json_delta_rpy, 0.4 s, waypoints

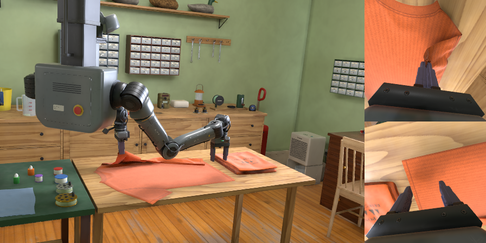R 493 -564 112, 0 0 -100, -66 75 0, 69. L 364 -46 109, 6 -6 -100, 76 65 1, 3. Base. Camera -1396 -862 692, 94 26 -20, 28 -96 7

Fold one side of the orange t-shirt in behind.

{"right": {"position": {"x": 0.3, "y": -0.2, "z": -0.4}, "rotation": {"roll": 0.0, "pitch": -0.1, "yaw": -0.2}}, "left": {"position": {"x": -22.3, "y": -17.8, "z": -18.1}, "rotation": {"roll": 0.3, "pitch": -2.2, "yaw": 3.7}, "grip": 0.01}, "base": {"forward": -0.2, "left": -0.1, "turn_left": 0.0}}
